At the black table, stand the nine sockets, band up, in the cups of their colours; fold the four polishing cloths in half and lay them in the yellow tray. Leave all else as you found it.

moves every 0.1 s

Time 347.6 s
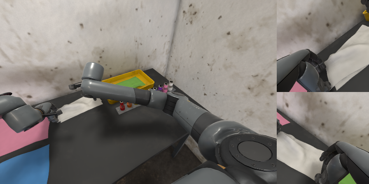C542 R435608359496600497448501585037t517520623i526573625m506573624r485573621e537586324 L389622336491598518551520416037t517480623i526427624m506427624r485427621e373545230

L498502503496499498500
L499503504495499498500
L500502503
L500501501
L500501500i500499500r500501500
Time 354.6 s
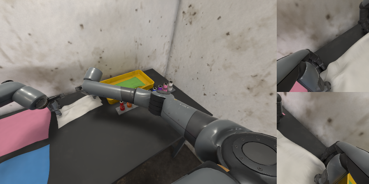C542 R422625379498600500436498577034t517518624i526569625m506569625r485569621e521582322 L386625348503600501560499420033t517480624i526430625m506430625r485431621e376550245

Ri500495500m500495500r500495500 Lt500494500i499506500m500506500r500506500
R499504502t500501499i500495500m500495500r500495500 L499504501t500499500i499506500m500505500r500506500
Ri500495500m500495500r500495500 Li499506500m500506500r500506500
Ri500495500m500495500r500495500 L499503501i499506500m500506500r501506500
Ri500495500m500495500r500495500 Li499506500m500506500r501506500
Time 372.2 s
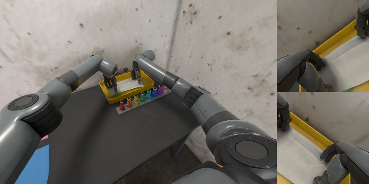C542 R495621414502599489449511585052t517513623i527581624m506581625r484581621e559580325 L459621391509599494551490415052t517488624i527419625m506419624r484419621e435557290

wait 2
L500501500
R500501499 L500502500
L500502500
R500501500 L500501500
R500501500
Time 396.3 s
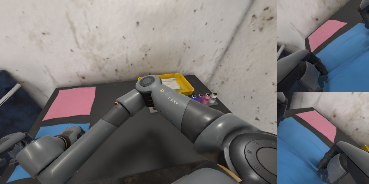C542 R429626299499600501487499599002t516533622i523546623m506557621r487552621e510565322 L382625295500600502513502401000t518464621i524449622m506454623r487452621e382571180

Rt505528488r500495500 Lt503473488i499516493
Rt505528488m500495499 Li499517493
Rm500496499 Lt503472487
Rt506527488m500496499 Lt503471487i499517492
Rt506527488 Li499517492
Lt503470486
Rm500496499 L499502499i499518492
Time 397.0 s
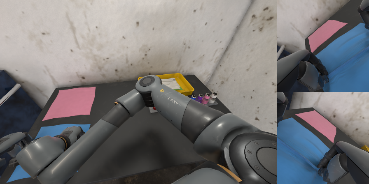C542 R429626299499600501487499599000t515536621i523547624m506554622r487547621e510565322 L382625295500600502513502401000t518465622i524451623m506455623r487452621e382571180

Rt506527488 Lt503469486
hold
Li498518491
Rt506528488m500496498 Li498519491
Lt504468485
R501501501 L499502499
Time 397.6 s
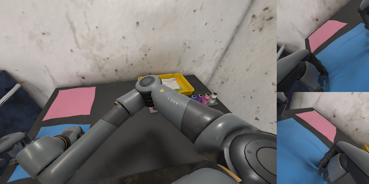C542 R429626299499600501487499599000t514537621i523547624m506553622r487547621e510565322 L382624295500600502513502401000t518465623i524451624m506456623r487452621e382571180

R500500501i498481490 L499501499
R500498501m500495498 L499500500
R501497501 L499498500
R501496500 L499496500
R501494500 L499494500
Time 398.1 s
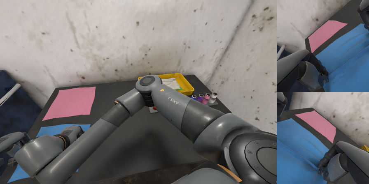C542 R429625299499600501487499599000t514538621i524548624m506554622r487547621e510565322 L382623295501600502513501401000t518465623i524451624m506456623r487452621e383570180

R501492500e498490501 L499492500i498520490
R501491500e497486501 L500491500
R501490500e498487501 L499490500
R501491500e499489501 L499491499
R501494500e498492500 L499493499
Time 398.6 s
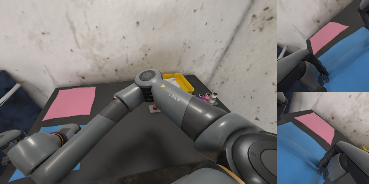C542 R429620299499600501487499599000t514538621i524548624m506554622r487547621e509559322 L382619295501600502513502401000t518465623i524451624m506456623r487452621e382569179

R501495500 L499495500
L499497500
hold
R501499500
L499499500
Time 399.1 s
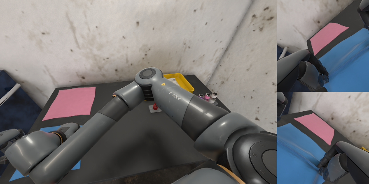C542 R429619299499600501487499599000t514538621i524548624m506554622r487547621e509558322 L382618294501600502513501401000t518465623i524451624m506456623r487452621e382568179

hold
hold
R501496500e499495500 L499495500
R500490500e500488501 L499490500
R500484500e499479501 L499485500
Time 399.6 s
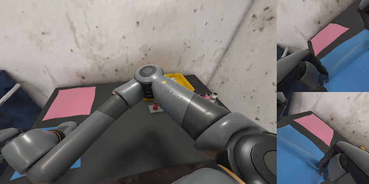C542 R429616299499600501487499599000t514538621i524548624m506554622r487547621e509555322 L382615294501600502513501401000t518465623i524451624m506456623r487452621e382568179

R501480500e500472501 L500481500500501500500
R501476500500501501500e501470500 L501476500
R500473499e502475500 L500473500
R501472499e501476498 L500472500
R500471500e502472497 L500472500500501500500
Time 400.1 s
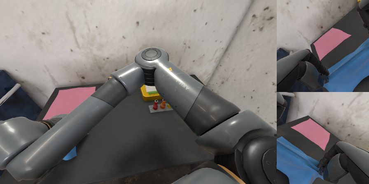C542 R429603300498600501488498599000t514538621i524548624m506554622r487547621e509542322 L383602294501600502512502401000t518465623i524451624m506456623r487452621e382565180

R500472500e504475498 L500473501
R500472501500500501500e505474497 L501472501
R502472505e508472497 L503472505500500499500
R505473510e513478500 L505473510
R508476519501499500500 L508477517500499500500
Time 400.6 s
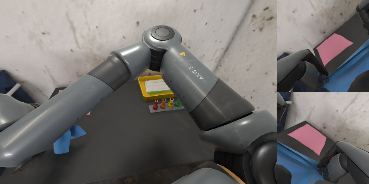C542 R430590302497600502488498599000t514538621i524548624m506554623r487547621e513528321 L384589297502600502512502401000t518465623i524451624m506456623r487452621e379561184

R511481527501497501500 L511482522501498500500
R514486532500497501500 L514486527501497500500
R515490533500497500500 L515489528501497500500e502433522
R512492527501497500500 L512492523501497500500e517411519
R508494520 L506493515501497500500e526421516
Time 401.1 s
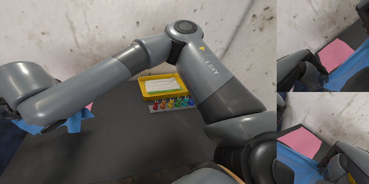C542 R436582318497600502483497598000t514538621i524548624m506554623r487547621e527526325 L391582310501600502517502401000t517465623i524451624m506456623r487452621e380530194

R507495517501498500500 L504494513501497500500e525444517
R507496518 L507496515501498500500
R510495524500498500500 L510495522501498500500
R514493532500497500500 L514493528501498500500e518472532
R517491536501497501500 L517492531501497500500e514480534
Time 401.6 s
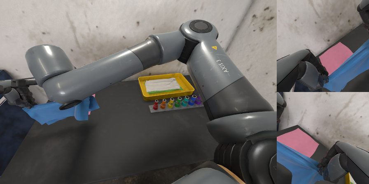C542 R441579329497600503479497598000t514538621i524548624m506554623r487547621e537526328 L396579320501600504521503402000t517465623i524451624m506456623r487452621e392507207

R517490537501497501500e527505504 L517492531501497500500e509490532
R516491536501497500500 L516492531501497500500e505497530
R514491536501497500500 L515492530501497500500e503501529
R514490536500497500500 L515492530501497500500e503502528
R515490535500497501500 L515492530501497500500e503504528
